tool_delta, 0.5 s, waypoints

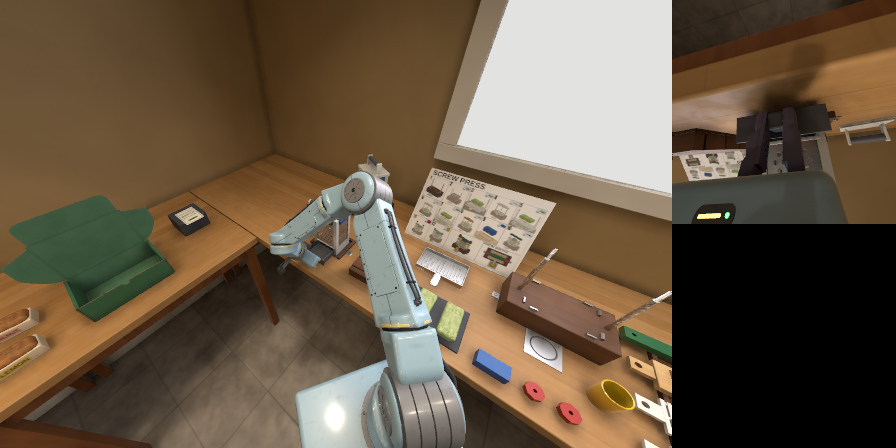R -106 680 576, 32 86 40, -78 0 63, 15. Base. Head -17 41. Camera 706, 0 66 75, 100 0 0

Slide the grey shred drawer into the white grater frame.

R461496524498498498485 B500500500
